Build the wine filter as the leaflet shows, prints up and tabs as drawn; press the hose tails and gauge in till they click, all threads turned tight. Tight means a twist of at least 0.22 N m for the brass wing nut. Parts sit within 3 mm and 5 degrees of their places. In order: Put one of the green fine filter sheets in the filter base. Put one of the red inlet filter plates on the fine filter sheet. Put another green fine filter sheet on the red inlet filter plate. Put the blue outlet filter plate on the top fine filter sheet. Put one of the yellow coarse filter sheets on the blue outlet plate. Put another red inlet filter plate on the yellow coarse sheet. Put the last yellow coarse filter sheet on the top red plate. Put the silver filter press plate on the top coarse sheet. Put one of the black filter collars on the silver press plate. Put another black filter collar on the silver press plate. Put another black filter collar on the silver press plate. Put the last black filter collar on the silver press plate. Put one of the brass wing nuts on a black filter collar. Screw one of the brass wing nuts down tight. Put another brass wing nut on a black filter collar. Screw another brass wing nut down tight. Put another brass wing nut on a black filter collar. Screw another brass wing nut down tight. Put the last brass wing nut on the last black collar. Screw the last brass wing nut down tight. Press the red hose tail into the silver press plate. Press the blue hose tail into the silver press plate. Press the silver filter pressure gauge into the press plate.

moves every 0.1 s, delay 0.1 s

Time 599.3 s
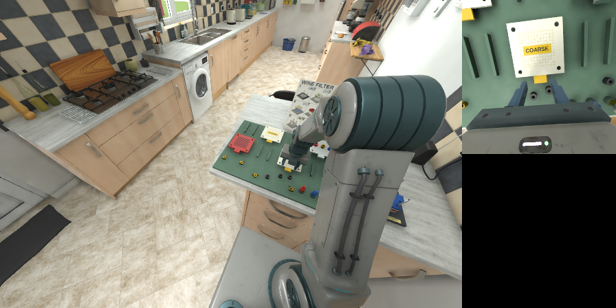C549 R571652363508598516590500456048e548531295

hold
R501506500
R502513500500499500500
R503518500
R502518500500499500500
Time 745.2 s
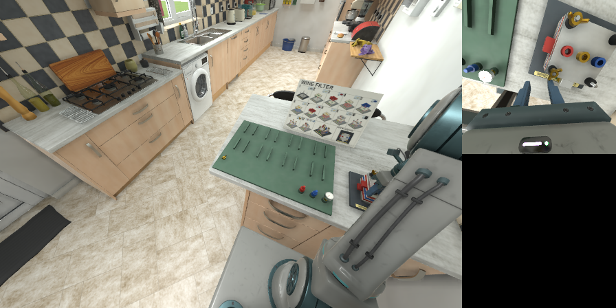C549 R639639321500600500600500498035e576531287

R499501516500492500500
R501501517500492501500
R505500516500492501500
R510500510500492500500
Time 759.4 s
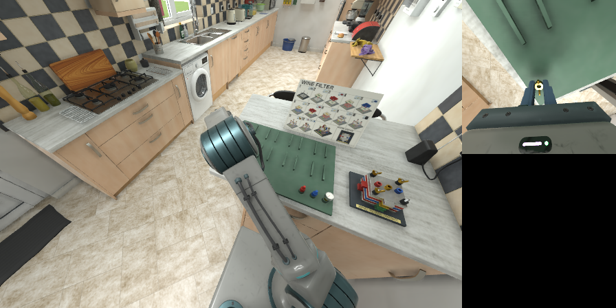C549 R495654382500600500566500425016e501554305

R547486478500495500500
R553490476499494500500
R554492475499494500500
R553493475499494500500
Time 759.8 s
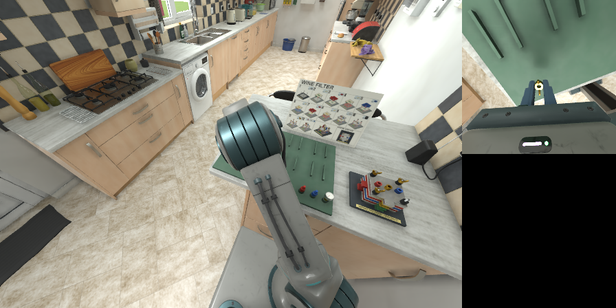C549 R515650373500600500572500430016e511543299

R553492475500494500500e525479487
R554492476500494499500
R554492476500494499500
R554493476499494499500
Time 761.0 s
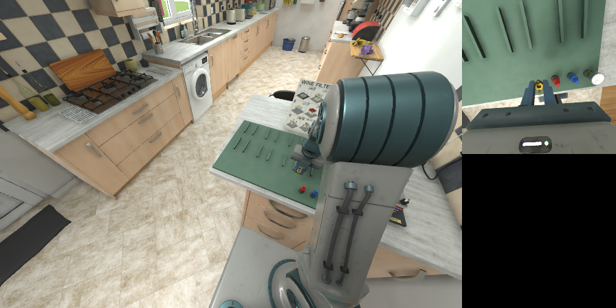C549 R580641345500600500587500451016e543527288

R555493480500494500500
R555493481500494500500
R555493481500494499500
R556493482500494499500
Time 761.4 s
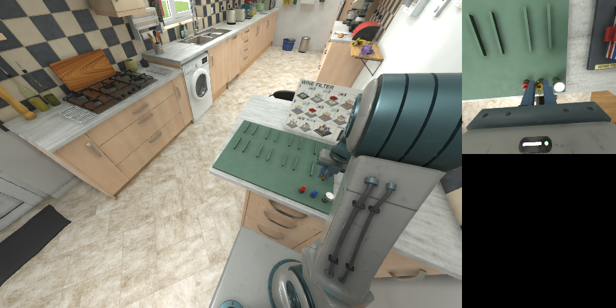C549 R602638337500600500591500458016e553527288

R557493482500495500500e521505509
R557493483500495500500
R556493484500494500500
R556493484500494499500
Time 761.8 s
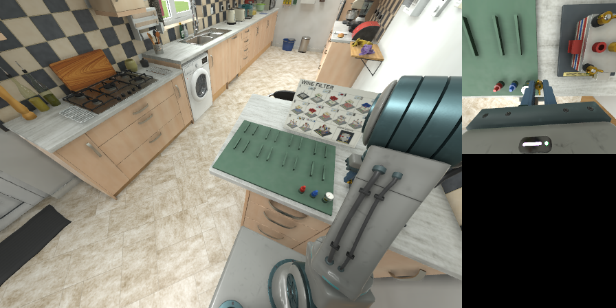C549 R625635331500600500594500466016e562530291

R556493484500494499500
R557494484500494499500
R556493484500494500500
R556493484500494500500e534516508
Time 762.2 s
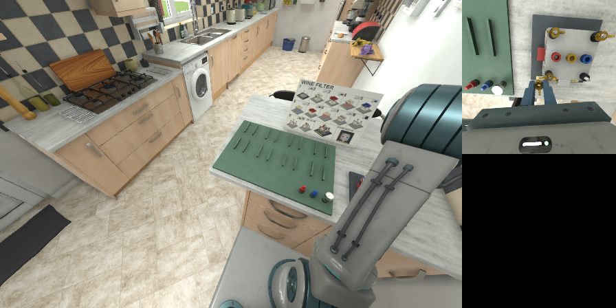C549 R648632324500600500596500474016e575534294

R555493484500494500500e534518507
R549496486500495499500e532518505
R540499489500496499500
R525505493
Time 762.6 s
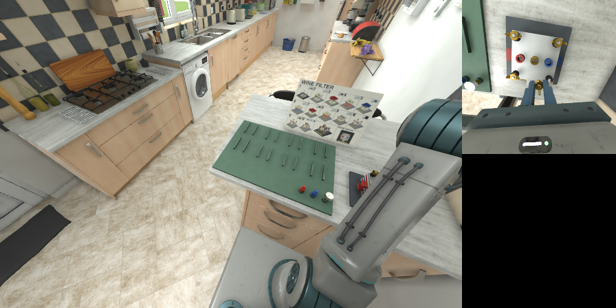C549 R667630319500600500598500481016e588541296

R512509497500498500500
R503508499
hold
hold
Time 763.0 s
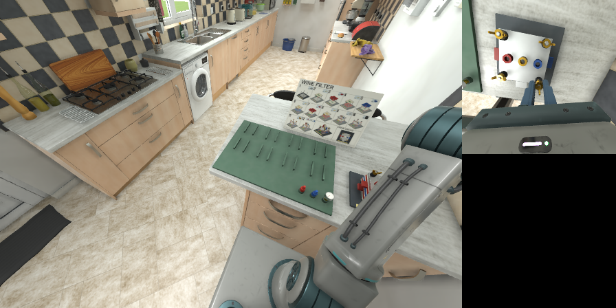C549 R671633318500600500598500482016e591543297

hold
hold
R500501499
R499502497500501500500
R499503496
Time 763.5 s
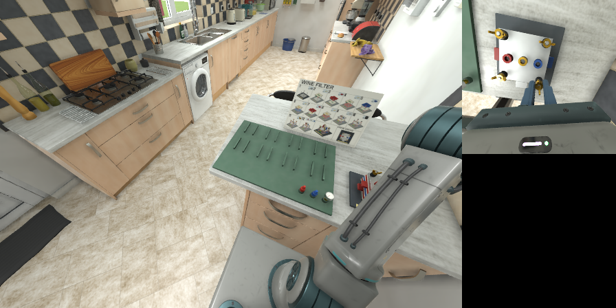C549 R670634317500600500598500482016e591543297

R498503496500501500500
R498504496500501500500
R498504496
R499504496500501500500
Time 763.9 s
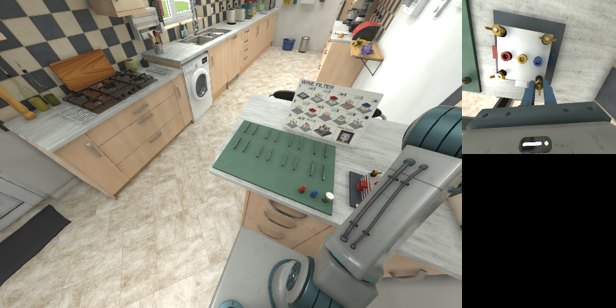C549 R670635316500600500598500481016e591543296

R499505497
R499506498
R499506499
R500506500
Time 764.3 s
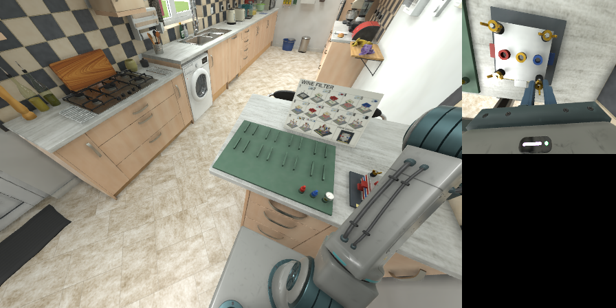C549 R669637315500600500598500480016e591543296

R500506500
R500506500
R500505500
R500504500
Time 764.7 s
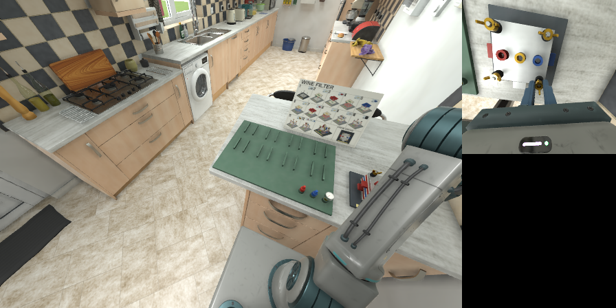C549 R670640315500600500598500480016e592544297

hold
hold
R500501500500520500500
R500501500500539500500
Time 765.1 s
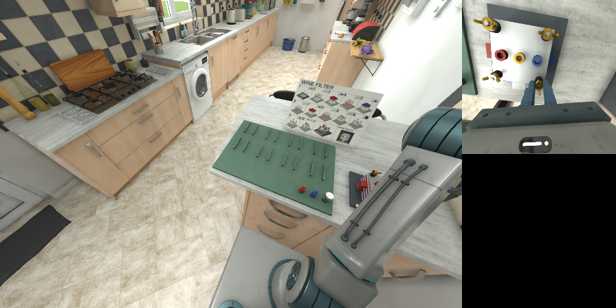C549 R670640315500600500596500472016e592544298

R500501500500549499500e493508517
R500501500500550499500
R500500501500551500500
R500500501500548500519
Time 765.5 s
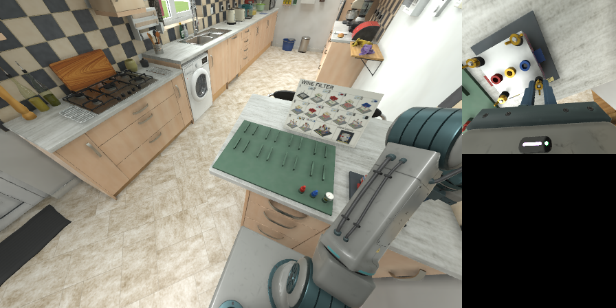C549 R670640315500600500557500418016e590547303

R500500501500531500500
R500500500500513500500
hold
hold
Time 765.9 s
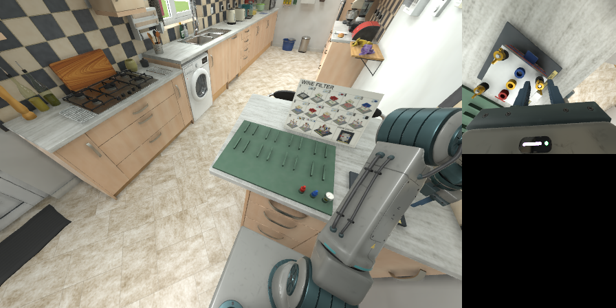C549 R670640315500600500532500405035e589549306

hold
R499497502
R497494503
R491494500500497500500
R486497497500494500500
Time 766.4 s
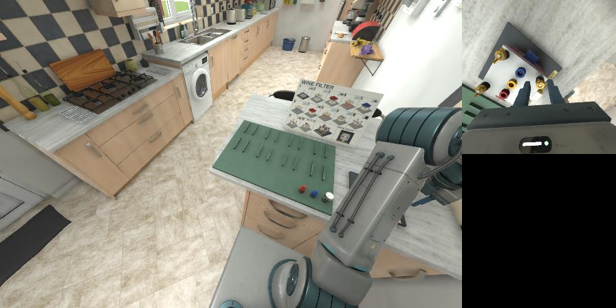C549 R669639316500600500532500405035e587547305

R484500500500492500500
R485500506500492500500e488494501
R487501512500492500500
R491500514500492500500
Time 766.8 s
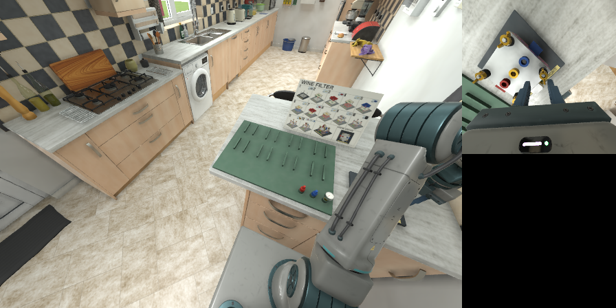C549 R663639316500600500542500409035e583545305

R497500515500492500500
R505500514500492500500
R511501512500492500500
R514501510500492500500
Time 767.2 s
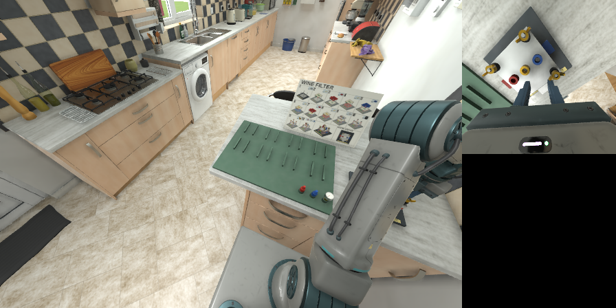C549 R663639322500600500552500414035e584546306

R515501508500491500500
R515500504500491500500
R514500495500492500500
R512500489500492500500
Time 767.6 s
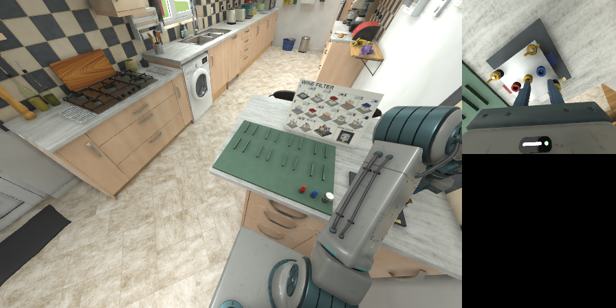C549 R668639324500600500561500421034e589549306

R509500485500492500500
R505500483500492500500
R498500482500492500500
R491500484500492500500
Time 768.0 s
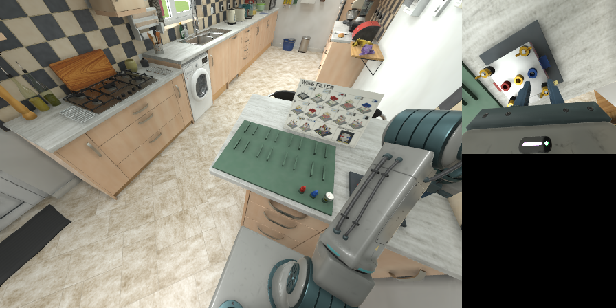C549 R671639318500600500570500428034e591547303

R487500484500492500500
R485500486500492500500
R484500491500492500500
R483500498500492500500e487492497
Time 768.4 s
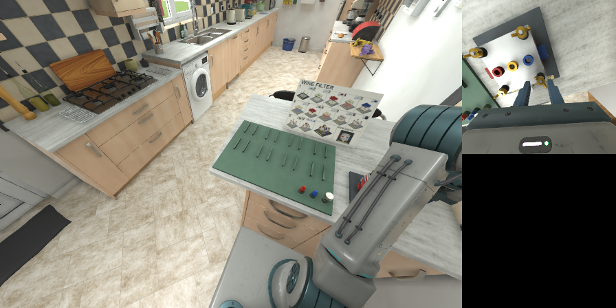C549 R666639313500600500578500437035e587542299

R484500504500492500500
R485500509500492500500
R490500513500492500500
R497500515500492500500
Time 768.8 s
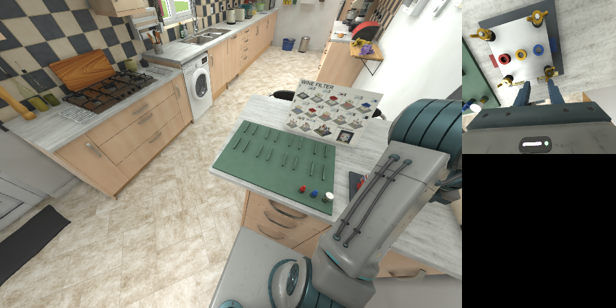C549 R660639314500600500584500446035e583540299

R503500516500492500500
R507500515500492501500
R509500514500491501500
R512500511500491500500
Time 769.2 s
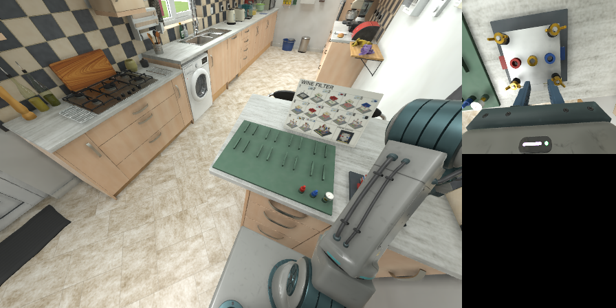C549 R661639320500600500590500455035e586543301

R514500504500492500500
R516500497501492499500
R515500491500492499500
R512500487500492500500
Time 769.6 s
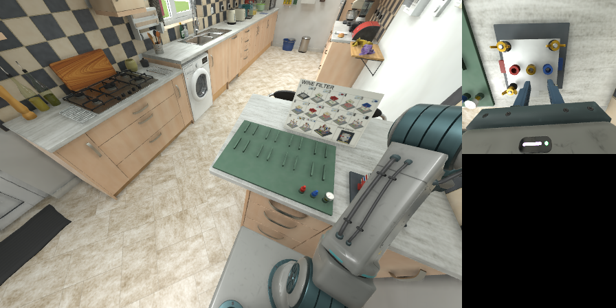C549 R667639321500600500594500467034e590545300

R506500484500492500500
R501500480500492500500
R496500479500492500500
R495500479500492500500
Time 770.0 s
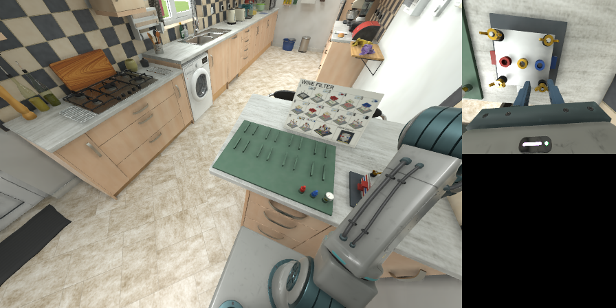C549 R669639315500600500597500477035e591543296

R490500484500492500500
R487500490500492500500
R483500496499492500500
R483500500499492500500
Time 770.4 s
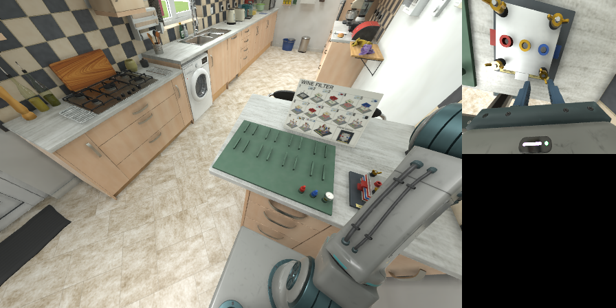C549 R665639309500600500599500489035e588539292

R485500507500492500500e490495501
R490500512500492500500
R496500515500492500500
R499500517500492500500
